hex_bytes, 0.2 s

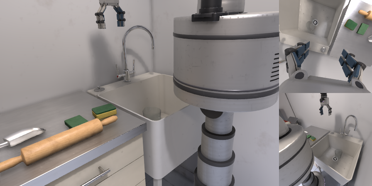R -140 40 1052, 0 100 1, -71 1 -71, 107. Camera 722, -2 36 93, 100 6 0

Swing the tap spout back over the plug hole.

78C5F978D8347C96C5300
